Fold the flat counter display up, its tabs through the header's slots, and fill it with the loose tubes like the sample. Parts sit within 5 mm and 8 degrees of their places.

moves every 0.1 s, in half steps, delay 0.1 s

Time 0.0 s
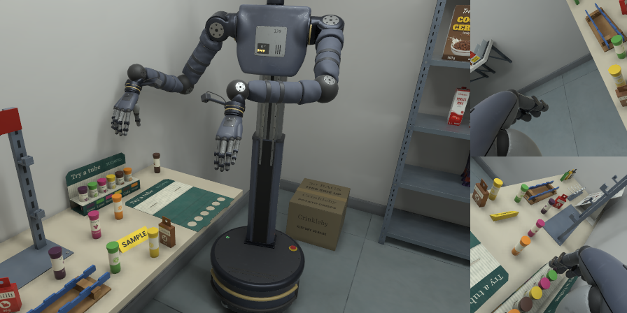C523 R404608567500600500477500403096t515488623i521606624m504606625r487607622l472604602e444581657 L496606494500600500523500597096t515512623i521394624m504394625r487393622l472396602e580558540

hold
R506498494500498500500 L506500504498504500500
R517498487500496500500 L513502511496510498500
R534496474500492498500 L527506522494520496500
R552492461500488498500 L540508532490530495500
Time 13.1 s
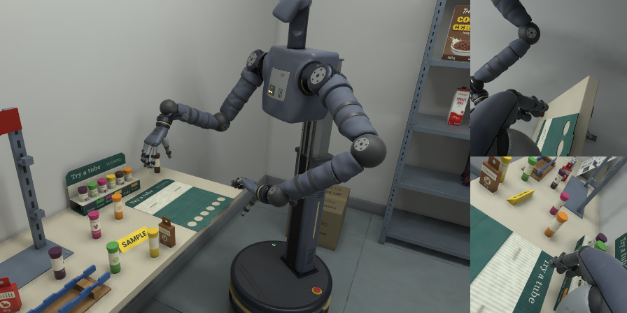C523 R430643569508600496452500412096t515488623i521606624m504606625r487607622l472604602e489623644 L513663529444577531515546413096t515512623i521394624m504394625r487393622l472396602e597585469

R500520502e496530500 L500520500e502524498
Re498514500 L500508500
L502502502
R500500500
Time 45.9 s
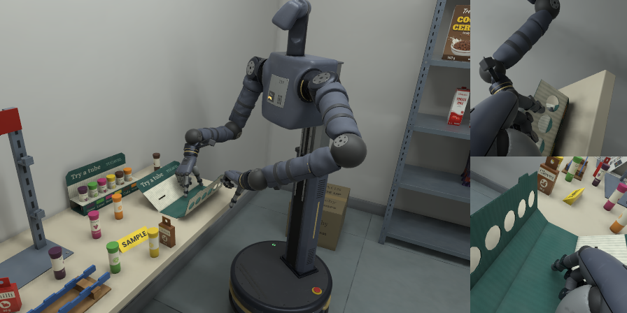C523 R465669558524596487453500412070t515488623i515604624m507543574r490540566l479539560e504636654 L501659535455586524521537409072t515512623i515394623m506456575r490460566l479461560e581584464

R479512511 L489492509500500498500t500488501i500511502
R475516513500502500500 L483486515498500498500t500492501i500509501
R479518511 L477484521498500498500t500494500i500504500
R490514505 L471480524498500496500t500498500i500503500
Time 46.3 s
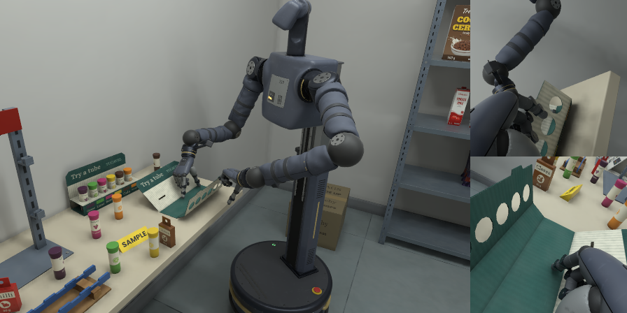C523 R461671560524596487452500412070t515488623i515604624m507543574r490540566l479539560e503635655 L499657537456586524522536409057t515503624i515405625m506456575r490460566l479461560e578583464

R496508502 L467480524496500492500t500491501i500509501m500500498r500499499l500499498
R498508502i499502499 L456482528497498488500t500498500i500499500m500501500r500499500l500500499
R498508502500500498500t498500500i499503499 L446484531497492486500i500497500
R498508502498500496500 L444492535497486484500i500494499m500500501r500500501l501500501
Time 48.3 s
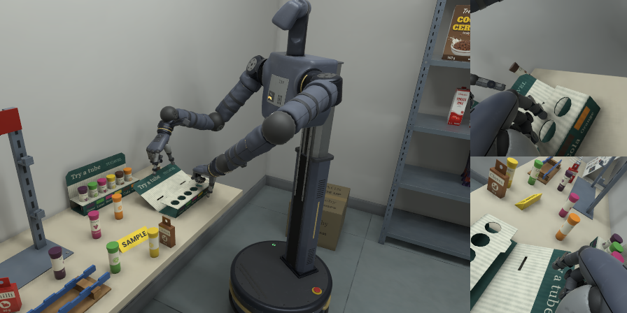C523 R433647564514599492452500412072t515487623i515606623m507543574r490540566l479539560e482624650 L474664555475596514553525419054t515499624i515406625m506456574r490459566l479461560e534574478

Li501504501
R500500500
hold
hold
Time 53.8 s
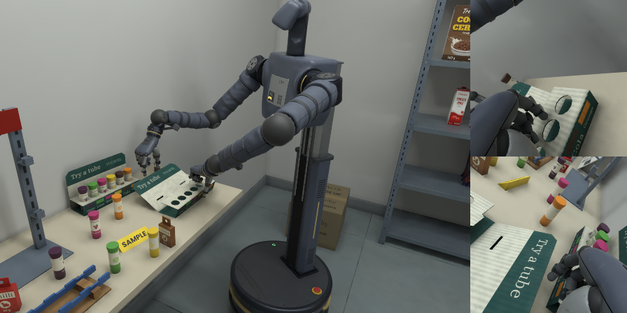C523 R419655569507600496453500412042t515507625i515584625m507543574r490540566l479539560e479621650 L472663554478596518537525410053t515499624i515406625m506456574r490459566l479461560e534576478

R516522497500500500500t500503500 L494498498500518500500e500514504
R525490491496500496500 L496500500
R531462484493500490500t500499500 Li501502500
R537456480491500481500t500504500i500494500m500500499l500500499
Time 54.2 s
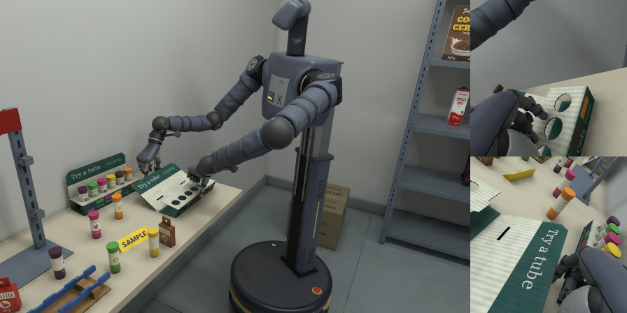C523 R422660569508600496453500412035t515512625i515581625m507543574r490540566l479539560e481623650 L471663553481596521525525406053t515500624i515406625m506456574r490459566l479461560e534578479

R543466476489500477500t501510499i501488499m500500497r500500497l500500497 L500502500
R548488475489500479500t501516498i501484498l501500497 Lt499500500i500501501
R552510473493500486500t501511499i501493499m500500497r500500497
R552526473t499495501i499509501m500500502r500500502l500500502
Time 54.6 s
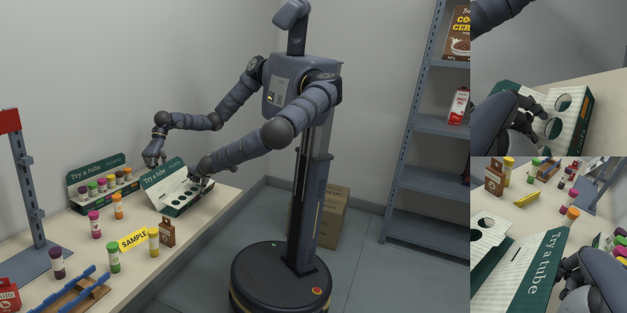C523 R431653564522597488453500412021t516521624i516569624m507543572r490540564l479539557e482624649 L471663553481596521525525406053t516500624i515406625m506456574r490459566l479461560e534578479

R548536475502498504500t499489501i499517501r500500502l500500502
R537532482i499516501
R519516491502500502500t500494500i500505500r500500501l500500501
Rt500496500i500499500
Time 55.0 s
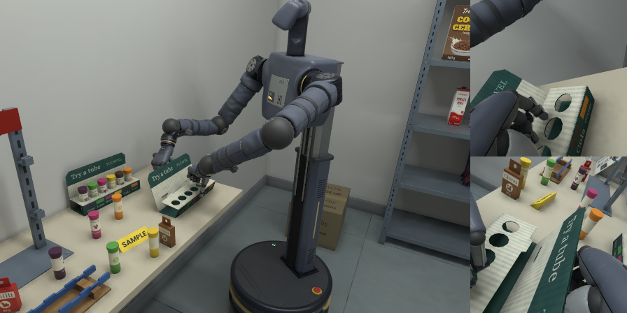C523 R441659558523597488454500411032t515515624i515582625m507543574r490540565l479539559e488628648 L471663553481596521525525406053t515500624i515407626m506456574r490459566l479461560e534578479

Ri500497500m500500501
R502502498i500498500 L500500500
R510512495502500502500
R521522491502500504500t501500500 L500500498498502500500i501501500
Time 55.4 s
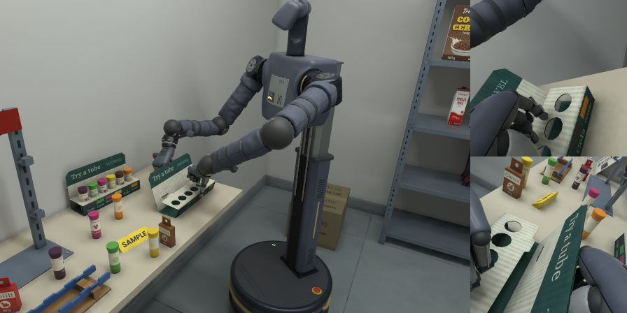C523 R442660558522597488453500412036t515512624i515581625m507543574r490540566l479539559e488629648 L471663553481596521525525406053t515500624i515407626m506456574r490459566l479461560e534578479

R523526489502500506500t501501500
R521526489502502506500
R521522489502502504500
R519518489502500502500t500501500
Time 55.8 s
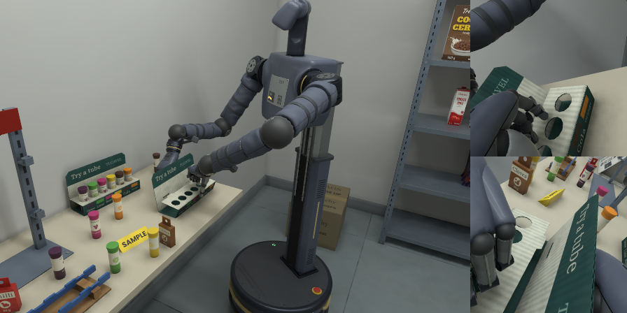C523 R446665556519598490453500412035t515512624i515581625m507543575r490540566l479539559e492631647 L471663553481596520524525406054t515500624i515407626m506456574r490459566l479461560e534578479

R517512491
R514508493t500501500
R512508493t500501500
R512508495 Lt499499500i499501499
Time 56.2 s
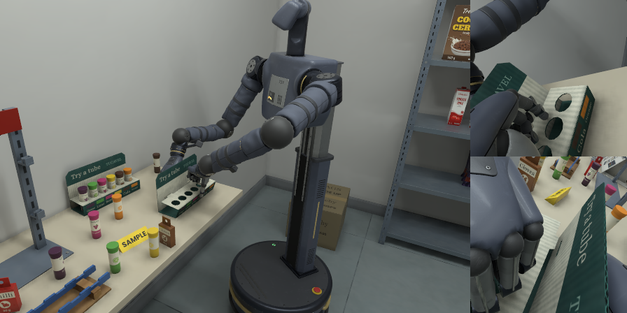C523 R450668554518598490453500412034t515513624i515581625m507543575r490540566l479539559e494632647 L471663553481596520524525406054t515500624i516407626m506456574r490459566l479461560e534578479

R510504497t501501500 L500502500
hold
R504502498t502501500 L498504502
Ri500499500 L498504502t499498501i500501501
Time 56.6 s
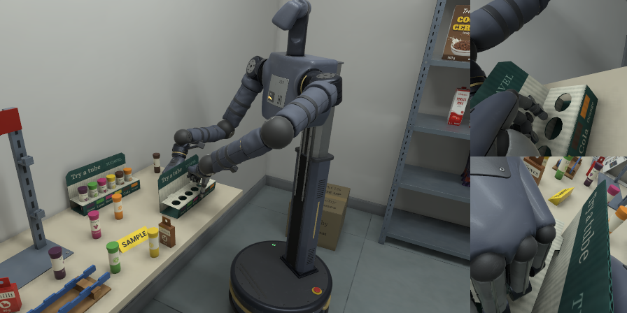C523 R451669553518598490453500412034t514513624i515581625m507543575r490540566l479539559e495633646 L471663553481596520524524406054t516501624i515407624m506456574r490459566l479461560e534578479

R504502496
R506500496i501499500 L500502500t498497501
R510500495t503501500
Ri501499500 Lt498499500i500503500
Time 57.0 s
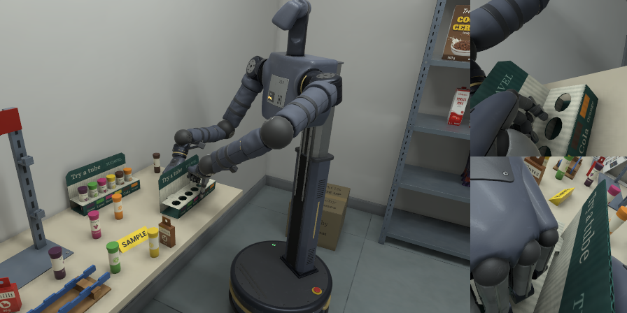C523 R452669553518598490453500412033t513514624i514581625m507543575r490540566l479539559e495633646 L471664553481596520524524406055t516501625i515407625m506456574r490459566l479461560e533578479

L498502500t498495501i500507501m500500498r500500499l500500499
R500502500500500502500t505500501 Lt498490501i500511501m500500497r500500497l500500497
R486502507 Lt498488501i501512501m500500497
R475500513 Lt498487500i501511500m500500497r500500497l501500497
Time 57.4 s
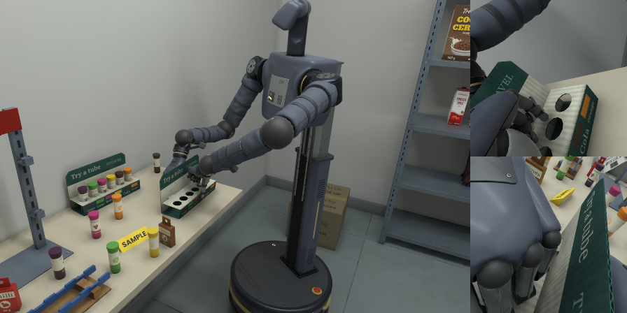C523 R452669553518598490453500412033t513514624i515581625m507543575r490540566l479539559e495633646 L471663553481596520524524406053t517501625i515411626m506456573r490459565l479461558e534578479

R473500514t503500500 Lt499492500i501505500m500500497r500500497
R479500511 Lm500500497r500500497l501499498
R490500505 L500500502t499496499i500503499m500500497r500500497l500500498
Rt499500500 Lt499503500i500493500m500500497l500499498
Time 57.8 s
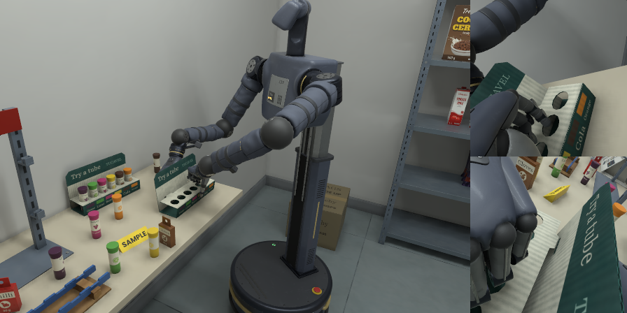C523 R447669555517598490453500412033t518514625i515580625m507543575r490540566l479539559e493632647 L471664553481596520524524406039t516492625i516420626m506456569r490460561l479460555e534578479

Lt499498499i500501499m500500499r500499499
Rt498499500 Lt499501500i500497500m500500501r500499501l500500501
Lt499502500i499497500m500500503r500500502l500501502
Rt498499499 Lt499499500i499501500m500500503r500500503l500501503
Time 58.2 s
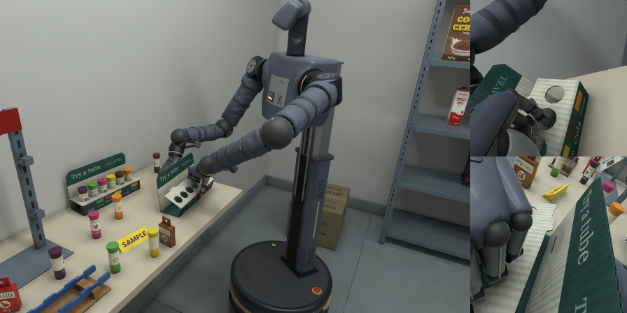C523 R447669555517598490453500412033t517514625i515580625m507543575r490540566l479539559e493631647 L471664553481596520524524406038t516491625i516419625m506456567r490459560l479460554e533578479

Lt499506500i499491500m500500503
Li500491500r500500502l500500502
Rt499500500 Lm500500502
Lt501504499i500495499m500500504r500500502l500500502
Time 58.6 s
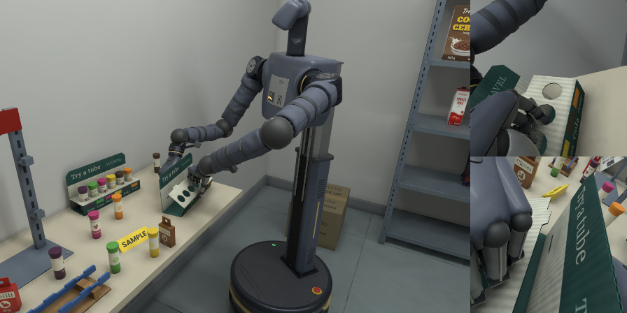C523 R447669555518598490453500412034t515513624i515580625m507543575r490540566l479539559e493631647 L471664553481596520524524406047t515496625i515411626m506456571r490459563l479461557e533578479

Lt500503499i499495499
Lt500504500i499493499m500500502r500500502l500500502
Rt500501500 L500500498t500503500i499494499
hold
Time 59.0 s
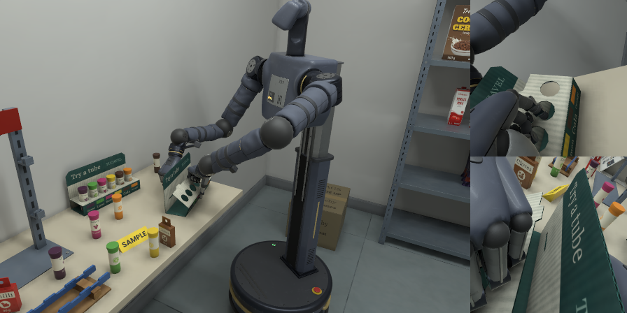C523 R447669555518598490453500412034t514513624i515580625m507543575r490540566l479539559e493631647 L471664553481596520524524406055t515501624i515405625m506456574r490459565l478461559e533578479

Rt501501501 L500500496
hold
L500500498i499499500r499501500
Li499500500
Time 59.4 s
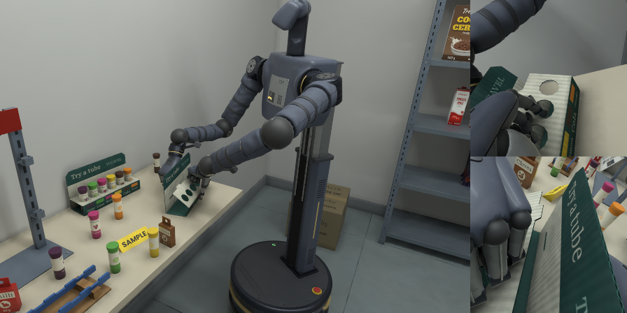C523 R447669555518598491453500412033t515514625i515580625m507543575r490540566l479539559e493631647 L471664552481596520524524406058t515502624i515402625m506456574r490459566l478461560e534578479

Rt501499500 Ll501500500
Li499501500
Li499501501
Rt500499499 Li499501501
Li499502500
hold
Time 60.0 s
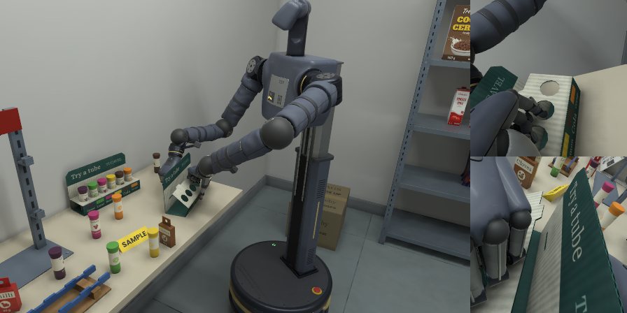C523 R447669555517598491453500412033t515514625i515580625m507543575r490540566l479539559e493631647 L471664552481596520524524406058t515502624i515402626m506456574r490460566l479461560e534578479

hold
hold
R498496500500492500500 L504498498494496502500
R496492500500484500500 L508496496490494503500
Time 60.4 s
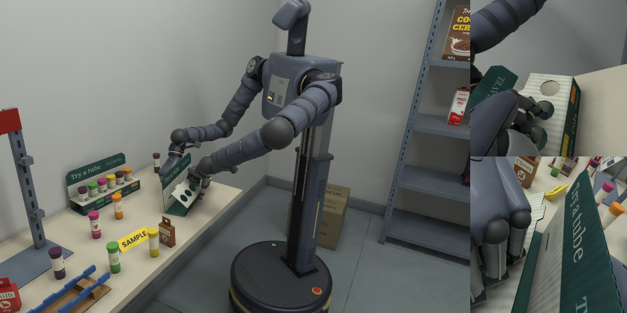C523 R447669555518598491454500411033t515513624i515580625m507543575r490540566l479539559e493631647 L471664552481596519524524406057t515502624i515405625m506456574r490460566l479461560e534578479

R492486502500478500500 L510494497486492505500
R488482503498474498500t501500501 L514494497484492505500
R480474505498480496500 L516492495488492501500i501500500
R474468507498492494500 L516494495496492500500
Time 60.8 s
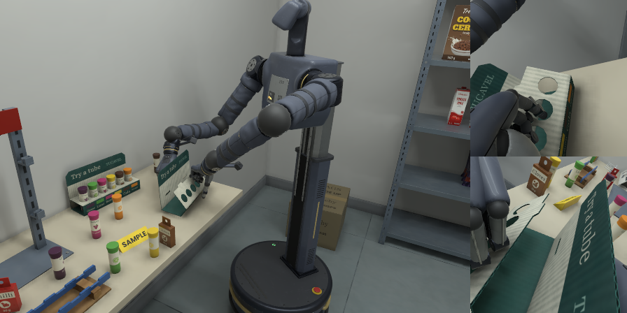C523 R445666556520598493470500405034t515513624i515580625m507543575r490540566l479539559e487628646 L474663551477597508529515405057t515502624i514404625m506456574r490460566l479461560e531569479

R469466508498498494500 L516496497500494500500r501499500
R467466510498498494500 L518496495502494500500
R465468510498500494500 L518494497502494498500
R465472510498500494500t500500499 L518496497502494498500
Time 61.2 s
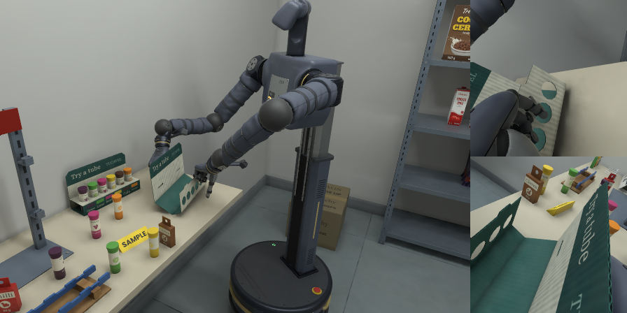C523 R438658558525596493472500404033t516513625i515580625m507543575r490540566l479539559e481624645 L477661550476597507534515407057t515502624i515404625m506456574r491459566l479461560e531564478

R465476510 L518498497502492500500
R465478510 L518498497502492500500
R467484510502500504500 L520498497502494500500
R467492510503500510500 L520500495502494498500
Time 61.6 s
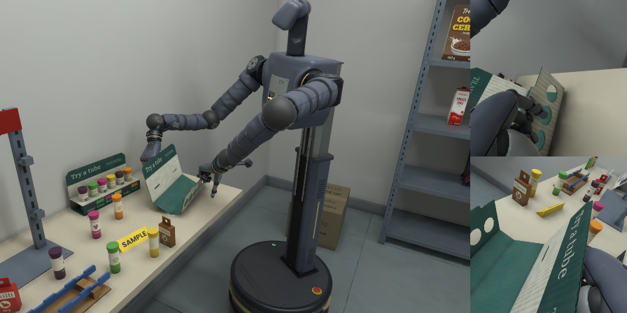C523 R431653560527596492472500404033t516513624i515580625m507543575r490540566l479539559e477620644 L481661549476597507539516409057t515502624i515404625m506456574r491459566l479461560e533563477

R469502510503500514500 L524502495502492498500
R471512508505502516500 L526502495500492500500
R471520508505500516500 L528504496500492500500
R474520507505500516500 L528504496502494500500
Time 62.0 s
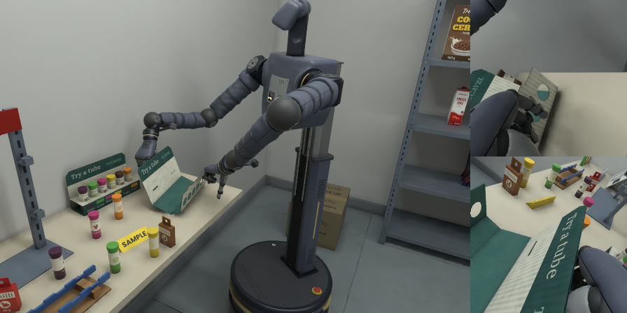C523 R423654562517598495472500404033t516513624i515580625m507543575r490540566l479539559e475618644 L487661548477597506544516412057t515502624i515404625m506456574r491459566l479461560e536562475

R480504505503500514500 L534500496504496502500
R486484503503500512500 L536492496504496504500
R488474505 L528492498502498504500
R488474505 L516494501
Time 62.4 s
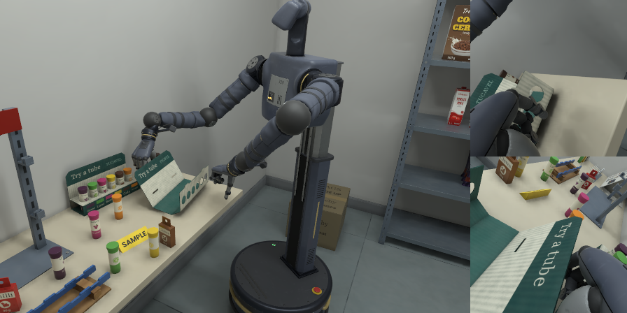C523 R419654563507600498472500404033t516513624i515580625m507543575r490540566l479539559e474617644 L494661547474596508547519414057t515502624i515404625m506456574r491459566l479461560e542564471

R490484503
L500500500
hold
R500500500500500502500
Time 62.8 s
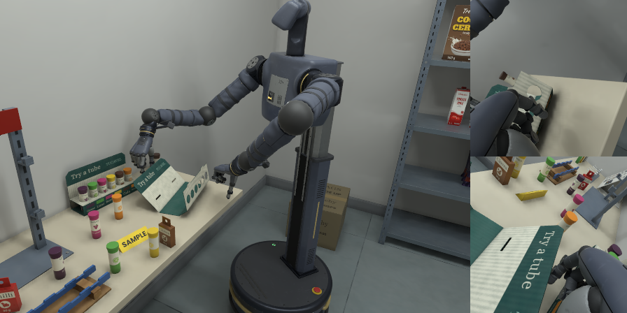C523 R417651564507600498472500404033t516513624i515580625m507543575r490540566l479539559e472616644 L495660547474596508547520414057t515502624i515404625m506456574r491459566l479461560e544564470

hold
hold
R496486500500498500500 L498490500502504504500
R496470500500496498500 L498480500504508508500
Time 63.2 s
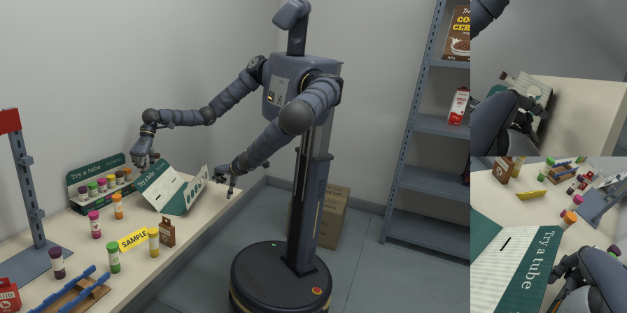C523 R417651564506600498472500404033t516513624i515580625m507543575r490540566l479539559e472616645 L495660547474596508546520414057t515502624i515404625m506456574r491459566l479461560e544564470

R508456494498496494500 L502470498503514512500
R527456488497496490500 L502462496505516516500
R549480481497498488500 L500466496505514514500
R565512476497500488500 L500476496504510508500
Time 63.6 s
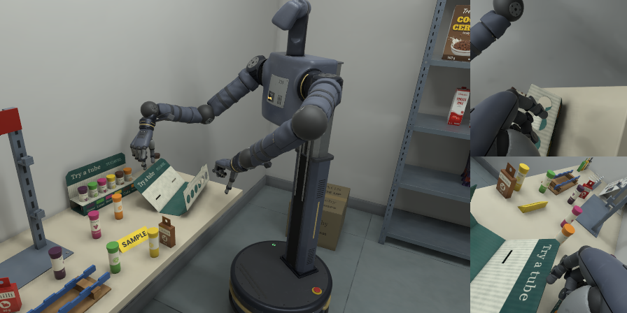C523 R420643562512599497475500403033t516513624i515580625m507543575r490540566l479539559e470613644 L495653547465593514535527410057t515502624i515404625m506456574r491459566l479461560e553566466

R569544478497500486500 L500488498502506504500
R565562484497500488500
R563570486497500490500
R559570485499500490500
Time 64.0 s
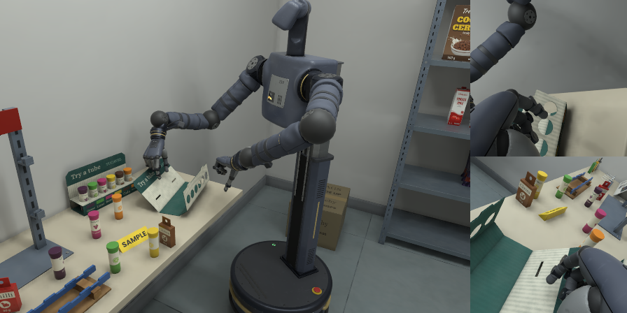C523 R436653557521598494475500403033t516513624i515580625m507543575r490540566l479539559e477620644 L495651546463591517531529409057t515502624i515404625m506456574r491459566l479461560e558567465

R547570489498500492500
R535570490498500494500
R522558495
R512542499
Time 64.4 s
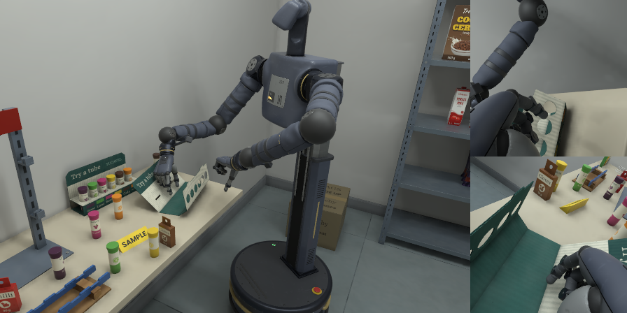C523 R446668555526596494475500403033t516513624i515580625m507543575r490540566l479539559e485626644 L495651546463591517531529409057t515502624i515404625m506456574r491459566l479461560e558567465

R506524498
R508512498500502500500
R518510497500508498500t499501501i499501500
R528512494500514498500i499502500
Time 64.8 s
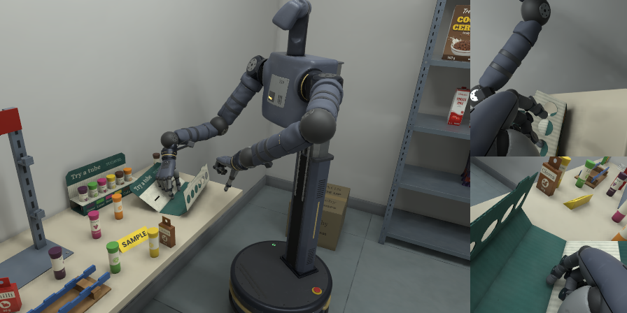C523 R447671554526596493473500404034t514512624i515579625m507543575r490540566l479539559e487628644 L495650547463591516531529409057t515502624i515404625m506456574r491459566l479461560e558568465

R535512492500516500500i500501500
R538512494500516500500t504502501
R534514494498514498500t506502501
R528514496498512498500t506501501
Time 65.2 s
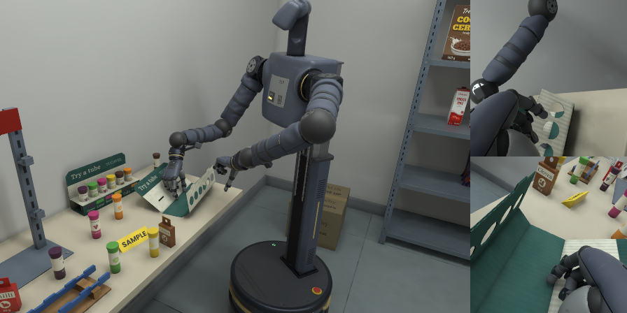C523 R453671553525596491463500407033t511513624i515581625m507543575r490540566l479539559e492631646 L495651547463591517531529409057t515502624i515404625m506456574r491459566l479461560e558568465

R518514497498508498500t507501501
Rt507501500
Rt507501500
R506514502
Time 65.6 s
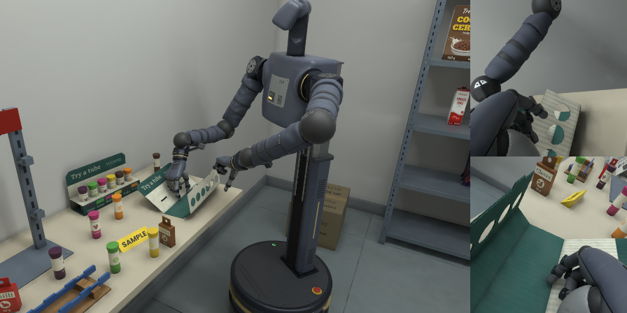C523 R455671552525596489459500409033t516514625i515580625m507543575r490540566l479539559e494632646 L495651546463591516531529409057t515502624i515404625m506456574r491459566l479461560e558568465

Rt502500500
R504512502
Rt499499500
Rt498499500
Rt497499500
Rt497499500 L498500498
Rt496499501
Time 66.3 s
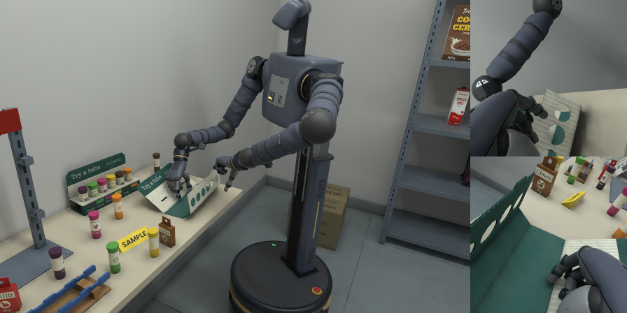C523 R456671552525596488459499409033t518514624i515581625m507543575r490540566l479539559e495633646 L495650546463591517531529409057t515502624i515404625m506456574r491459566l479461560e558568465

Rt496498501i500499501
Rt495498501
Rt495498500
Rt495498500 L496502502500498500500
R500512504t494498499 L488502507500496500500
L475502515500494498500
